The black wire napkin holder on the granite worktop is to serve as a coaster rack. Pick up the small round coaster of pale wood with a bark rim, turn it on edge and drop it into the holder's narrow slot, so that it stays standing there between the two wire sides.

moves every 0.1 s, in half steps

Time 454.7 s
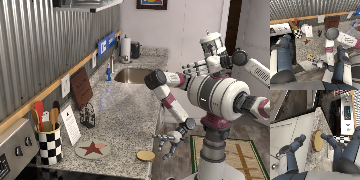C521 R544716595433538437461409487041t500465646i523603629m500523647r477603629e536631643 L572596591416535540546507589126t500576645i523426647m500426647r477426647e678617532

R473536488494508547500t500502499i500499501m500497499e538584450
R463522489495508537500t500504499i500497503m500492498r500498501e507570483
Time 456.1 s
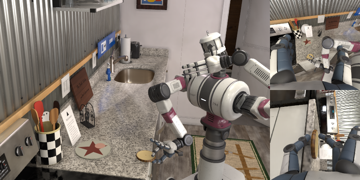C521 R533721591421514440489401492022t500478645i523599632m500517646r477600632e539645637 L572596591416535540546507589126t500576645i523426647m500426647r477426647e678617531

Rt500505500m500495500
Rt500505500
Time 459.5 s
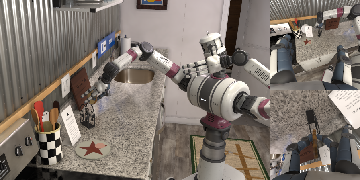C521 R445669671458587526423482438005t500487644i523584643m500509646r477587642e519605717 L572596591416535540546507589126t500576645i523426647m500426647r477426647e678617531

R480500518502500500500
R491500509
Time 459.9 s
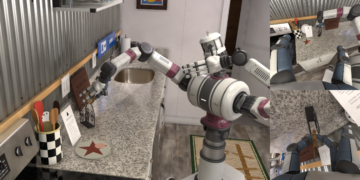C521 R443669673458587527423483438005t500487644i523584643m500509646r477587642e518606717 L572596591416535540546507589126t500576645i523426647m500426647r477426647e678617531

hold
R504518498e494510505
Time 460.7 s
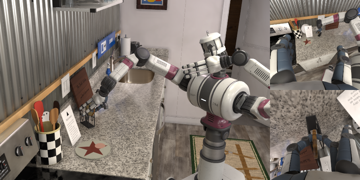C521 R442693673458586528424483438005t500487644i523584643m500509646r477587641e513615715 L572596591416535540546507589126t500576645i523426647m500426647r477426647e678617531

R492576505e487528489
R496560504e489524493
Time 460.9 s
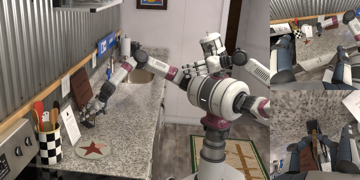C521 R441701673458587527424483438005t500487644i523584643m500509646r477587641e511618714 L571596591416535540546507589126t500576645i523426647m500426647r477426647e678617532

R497544506
R499528506
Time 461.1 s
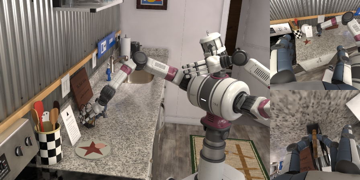C521 R441706674458587527424483437005t500487644i523584643m500509646r477587641e511620713 L572596591416535540546507589126t500576645i523426647m500426647r477426647e678617532

R498516504
R498506502
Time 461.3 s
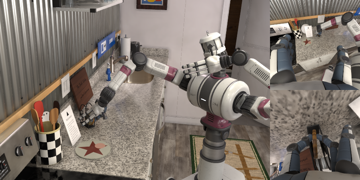C521 R441708674458587527424483437005t500487644i523584643m500509646r477587641e510621713 L572596591416535540546507589126t500576645i523426647m500426647r477426647e678617532

hold
R500500500
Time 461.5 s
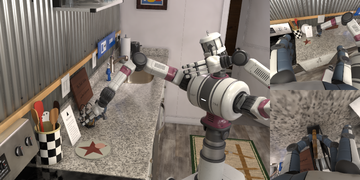C521 R441708675458587527424483437005t500487644i523584643m500509646r477587641e510621713 L572596591416535540546507589126t500576645i523426647m500426647r477426647e678617532

hold
Rt500515493i500504498m500478488r500501499
Rt500505498i500501499m500492497
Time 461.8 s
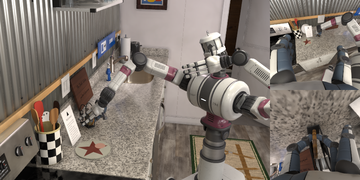C521 R441708674458587527424483437005t500487644i523585643m500509646r477587641e510621713 L572596591416535540546507589126t500576645i523426647m500426647r477426647e678617532

Rt500499500i500499500m500501500r500501500
Rt500498500i500499501m500502500r500502499
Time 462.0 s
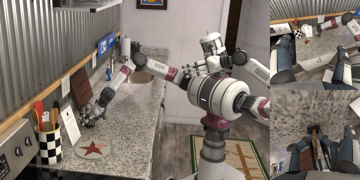C521 R441708674458587527424483437007t500486644i523585642m500510646r477585643e510621713 L572596591416535540546507589126t500576645i523426647m500426647r477426647e678617532

Rt500497500i500497502m500503500
Rt500496500m500503499
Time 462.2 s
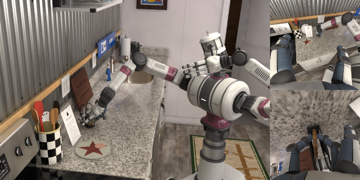C521 R441708674458587527424483437010t500485644i523585643m500512646r477587641e510621713 L572596591416535540546507589126t500576645i523426647m500426647r477426647e678617532

Rt500494500i500509494m500507500r500508495
Rm500506500r500510493
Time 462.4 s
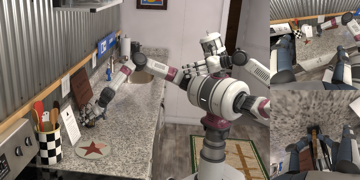C521 R441708674458586527424483437014t500482644i523584643m500514646r477588641e510621713 L572596591416535540546507589126t500576645i523426647m500426647r477426647e678617532

Ri500515490r500508494
Rt500499500i500508494r500510492
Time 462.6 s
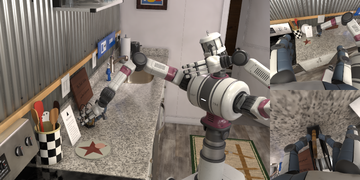C521 R441708674458586527424483437021t500480644i523593637m500518646r477594636e510621713 L572596591416535540546507589126t500576645i523426647m500426647r477426647e678617532

R502500500t500495500i500506495m500505500r500508493
R505498493t500487500i500504497m500513500
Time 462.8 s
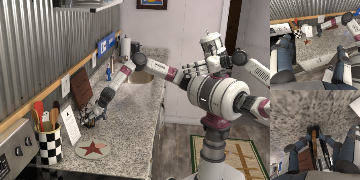C521 R441708674458586527424483437023t500479644i523596635m500519646r477599632e510621713 L572596591416535540546507589126t500576645i523426647m500426647r477426647e678617532

R513494485t500482500m500519500
R526486472r500503497
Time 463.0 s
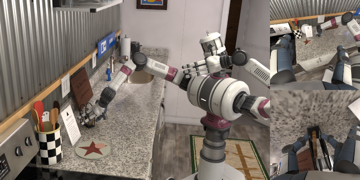C521 R442708673458586527424483437040t500470645i523598633m500528646r477600632e510621713 L572596591416535540546507589126t500576645i523426647m500426647r477426647e678617532

R535476467t500490500i500505496
R546456478m500504500e513472511
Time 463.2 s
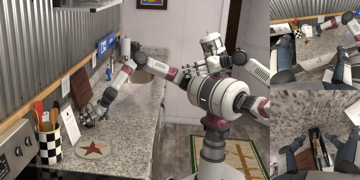C521 R446705669458586527424482437056t500463644i523600632m500536646r477600632e511618711 L571596591416535540546507589126t500576645i523426647m500426647r477426647e678617532

R556442495e521462530
R554440515e526458542
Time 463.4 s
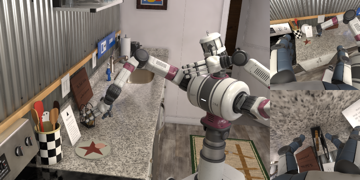C521 R451699669457586527424482437059t500461645i523601630m500537646r477600632e513614714 L571596591416535540546507589126t500576645i523426647m500426647r477426647e678617531

R547450526e522470546
R532466525e518480539
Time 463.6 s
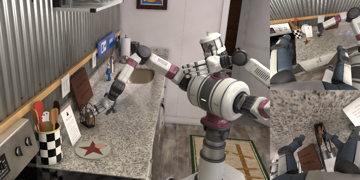C521 R457694671457586527424482437059t500461645i523601630m500538646r477600632e516611719 L572596591416535540546507589126t500576645i523426647m500426647r477426647e678617531

R520478518
R511490509
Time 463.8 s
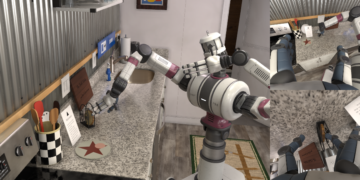C521 R459691673457586527424482437059t500461645i523601630m500538646r477600632e517609722 L572596592416535540546507589126t500576645i523426647m500426647r477426647e678617531

R504496502
hold
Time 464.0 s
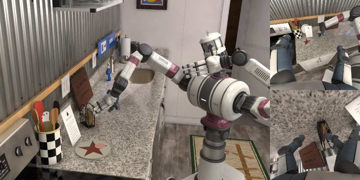C521 R459691673458586527424483437059t500461645i523601630m500538646r477600632e518609723 L572596591416535540546507589126t500576645i523426647m500426647r477426647e678617531

hold
hold
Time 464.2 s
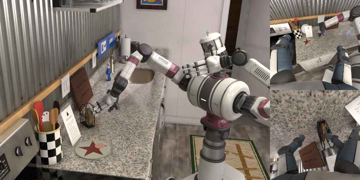C521 R459691673458586527424483437059t500461645i523601630m500538646r477600632e518609723 L572596591416535540546507589126t500576645i523426647m500426647r477426647e678617531

hold
hold
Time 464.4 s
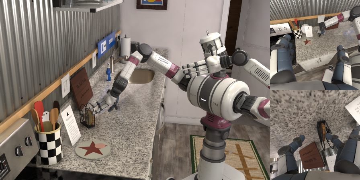C521 R459691673458586527424483437059t500461645i523601630m500538646r477600632e518609722 L572596591416535540546507589126t500576645i523426647m500426647r477426647e678617531

hold
hold
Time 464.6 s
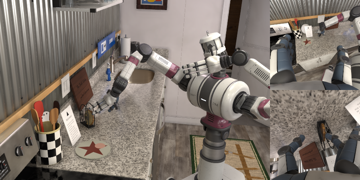C521 R459691673458586527424483437059t500461645i523601630m500538646r477600632e518609722 L572596591416535540546507589126t500576645i523426647m500426647r477426647e678617531

hold
hold
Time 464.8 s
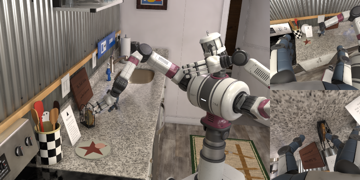C521 R459691673458586527424483437059t500461645i523601630m500538646r477600632e518609722 L572596591416535540546507589126t500576645i523426647m500426647r477426647e678617531

done
